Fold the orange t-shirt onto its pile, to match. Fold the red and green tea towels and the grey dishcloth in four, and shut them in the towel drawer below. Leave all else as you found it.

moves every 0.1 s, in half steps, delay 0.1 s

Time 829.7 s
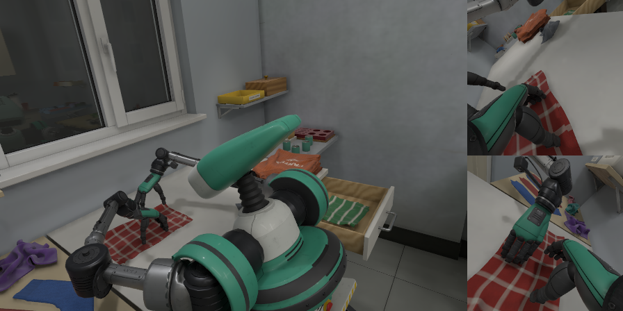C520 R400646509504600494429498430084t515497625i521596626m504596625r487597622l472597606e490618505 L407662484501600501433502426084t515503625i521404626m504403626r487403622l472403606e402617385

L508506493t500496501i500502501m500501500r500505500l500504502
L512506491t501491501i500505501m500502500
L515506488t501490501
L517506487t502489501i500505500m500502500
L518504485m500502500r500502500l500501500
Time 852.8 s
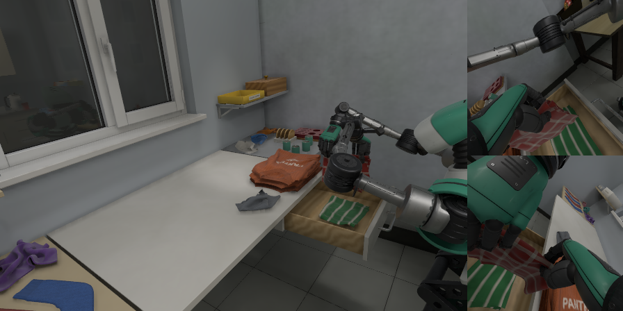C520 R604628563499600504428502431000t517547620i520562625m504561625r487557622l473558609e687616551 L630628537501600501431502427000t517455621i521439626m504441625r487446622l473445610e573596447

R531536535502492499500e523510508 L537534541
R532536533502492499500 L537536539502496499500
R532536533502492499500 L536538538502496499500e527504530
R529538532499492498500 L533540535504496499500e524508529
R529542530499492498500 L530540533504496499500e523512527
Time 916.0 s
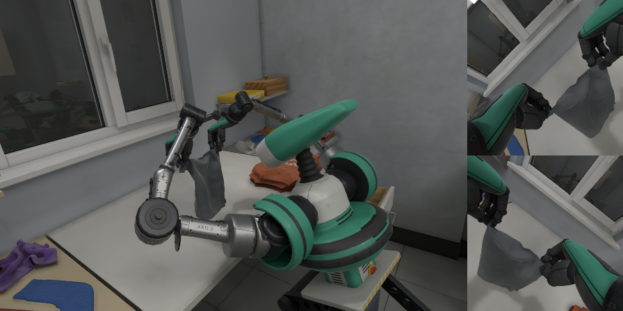C520 R473591511488599496416492553000t517548622i524555626m504552624r488549622l473551609e564586541 L448590480495600506567508426000t515448620i523443625m505450623r487450622l472448610e444591391

L502500499500498500500
Rl499499500 L500500500
Rt503520489
hold
hold
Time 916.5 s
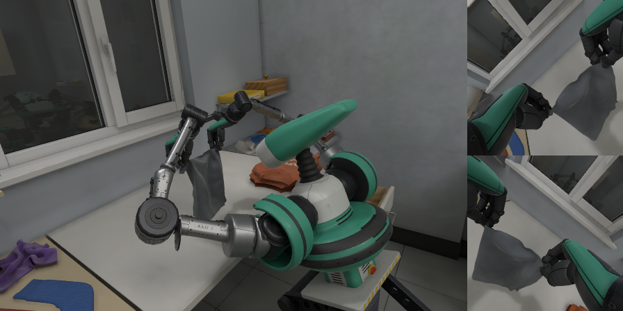C520 R473591512488599497416492553000t515548622i521556626m504551624r488548622l472550609e564586540 L448590480495600506568508427000t515448620i523443625m505450623r487450622l472448610e444591391

hold
hold
hold
hold
hold
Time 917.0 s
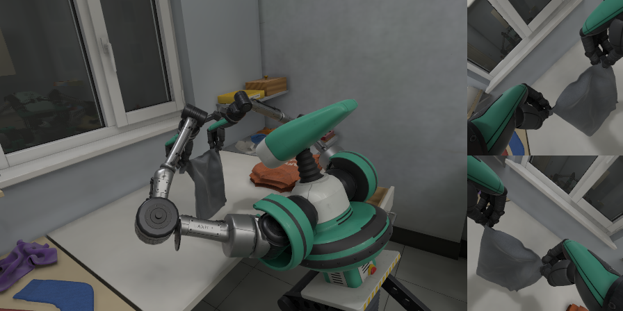C520 R473591512488599497416492553000t515548622i521556626m504551624r488548622l472550609e564586540 L448590480495600506568508427000t515448620i523443625m505450623r487450622l472448610e444591391

hold
hold
hold
hold
hold
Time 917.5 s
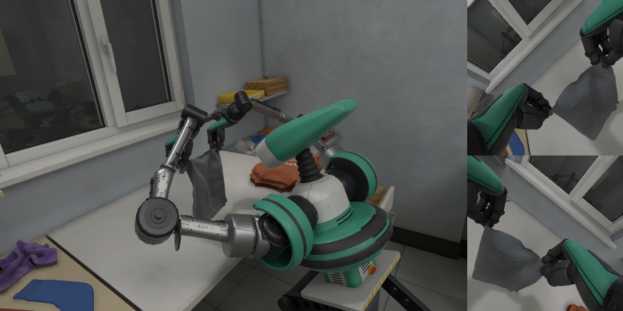C520 R473591512488599497416492553000t515548622i521556626m504551624r488548622l472550609e564586541 L448590480495600506568508427000t515448620i523443625m505450623r487450622l472448610e444591391

hold
hold
hold
hold
hold
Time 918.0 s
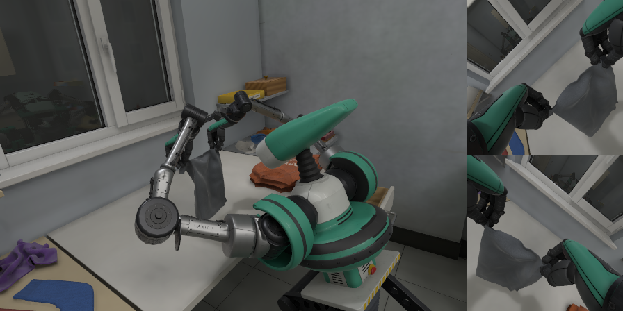C520 R473591512488599497416492553000t515548622i521556626m504551624r488548622l472550609e564586541 L448590480495600506568508427000t515448620i523443625m505450623r487450622l472448610e444591391

hold
hold
hold
hold
hold
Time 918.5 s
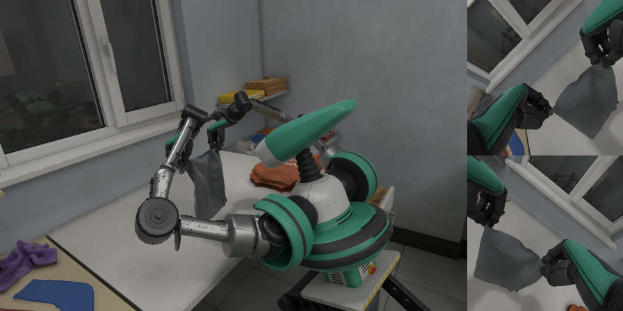C520 R473591512488599497416492553000t515548622i521556626m504551624r488548622l472550609e564586541 L448590480495600506568508427000t515448620i523443625m505450623r487450622l472448610e444591391

hold
hold
hold
hold
hold
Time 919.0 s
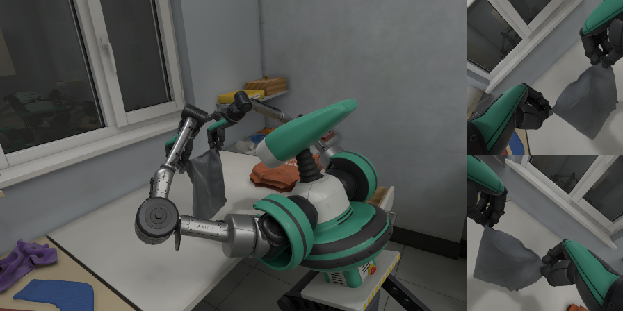C520 R473591512488599497416492553000t515548622i521556626m504551624r488548622l472550609e564586541 L448590480495600506568508427000t515448620i523443625m505450623r487450622l472448610e444591391

hold
hold
hold
hold
hold
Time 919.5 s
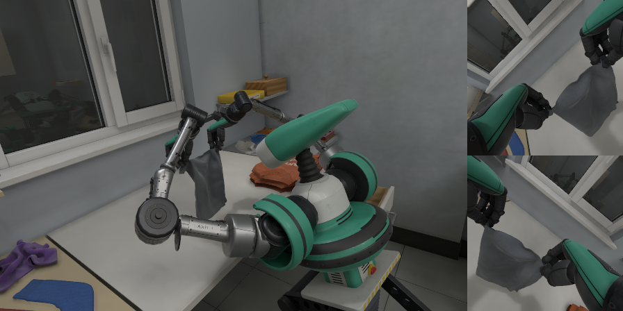C520 R473591512488599497416492553000t515548622i521556626m504551624r488548622l472550609e564586541 L448590480495600506568508427000t515448620i523443625m505450623r487450622l472448610e444591391

hold
hold
hold
hold
hold
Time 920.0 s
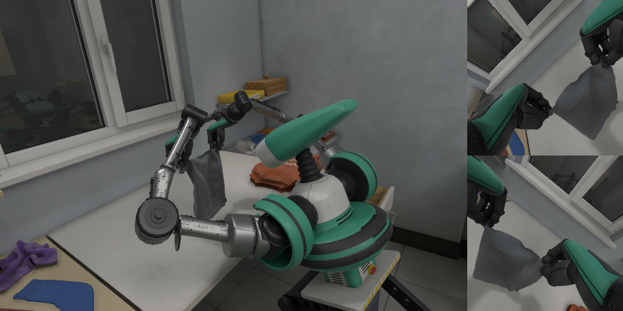C520 R473591512488599497416492553000t515548622i521556626m504551624r488548622l472550609e564586541 L448590480495600506568508427000t515448620i523443625m505450623r487450622l472448610e444591391

hold
hold
hold
hold
hold
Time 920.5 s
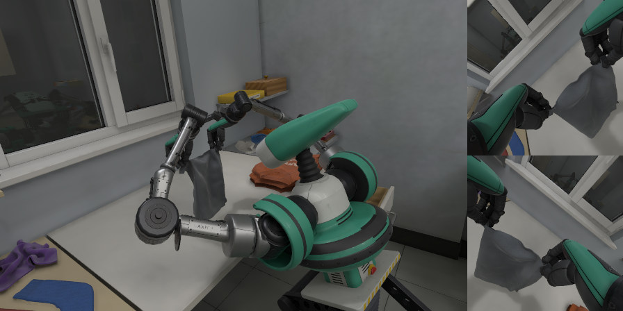C520 R473591512488599497416492553000t515548622i521556626m504551624r488548622l472550609e564586541 L448590480495600506568508427000t515448620i523443625m505450623r487450622l472448610e444591391

hold
hold
hold
hold
hold
